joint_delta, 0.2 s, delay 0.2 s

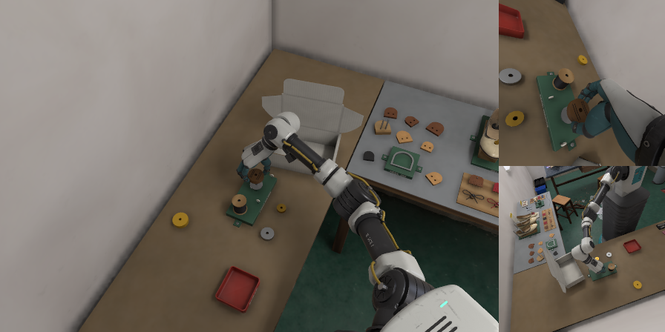R joints 34 58 61 80 -83 -58, 465 -592 898, 0 0 -100, 82 57 0, 47, tips 15 16 124, 23 78 125, 6 78 125, -10 40 60, -21 39 54. Torso joints 325. Base. Camera 204 145 2051, 21 -54 -82, -95 -30 -4

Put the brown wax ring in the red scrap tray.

R408549681559536635485t501514498i499493499m500493498r500501498l500501498 B500500500
